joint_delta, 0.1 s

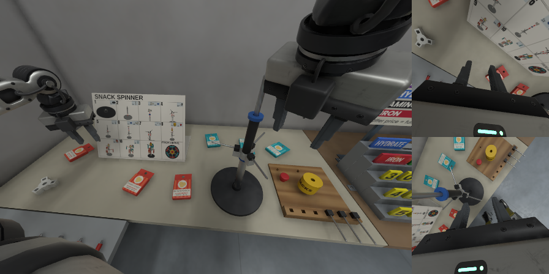R joints 139 20 -100 113 -62 89 114, 341 -52 368, 30 -14 -94, -46 -89 -1, 51. L joints 103 100 -98 101 -95 91 40, 324 545 189, 9 6 -99, 63 -78 0, 39. Torso joints 444. Base. Head 20 40. Camera 120 29 507, 72 26 -64, 34 -94 0

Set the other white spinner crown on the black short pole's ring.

R499608509557550520473500 L509555438489439449671500 B500500500
